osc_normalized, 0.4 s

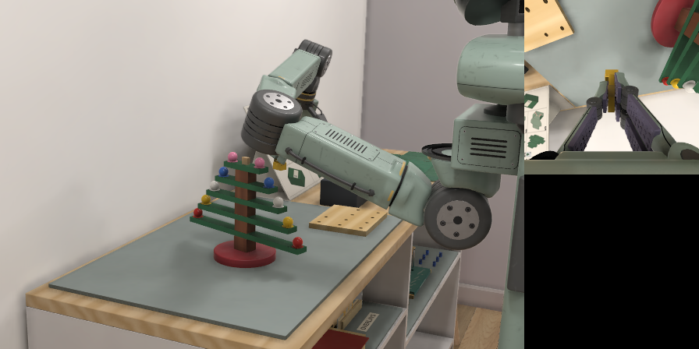R 696 -340 216, 33 -12 -94, 32 95 -1, 8. Base. Camera 26 1264 585, 40 -89 -24, -91 -41 2

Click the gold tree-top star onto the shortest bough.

[0.020, 0.519, 0.292, 0.003, 0.009, 0.013, 0.99, 0.000, 0.000, 0.000]
